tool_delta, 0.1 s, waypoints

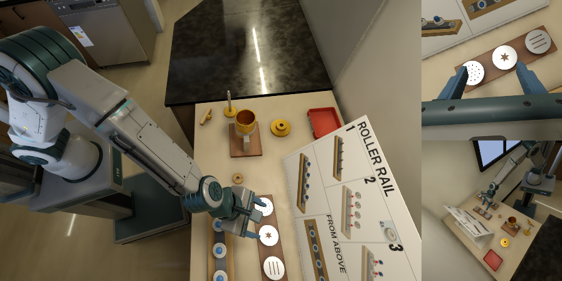R 50 594 50, 57 81 -16, -31 3 -95, 74. Camera 706, -12 88 46, 99 14 0

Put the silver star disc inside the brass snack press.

R502520541498500501500
